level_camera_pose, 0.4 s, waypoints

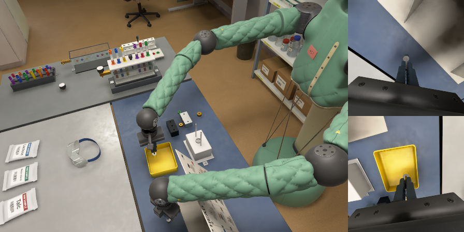R -157 953 689, 0 100 0, -94 0 -33, 5. L -91 994 398, 0 100 0, 76 0 -65, 5. Camera 1863, -5 73 68, 100 6 0
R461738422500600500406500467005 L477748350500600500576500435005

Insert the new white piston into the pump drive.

R461746423500600500406500467000 L477739349500600500580500440000
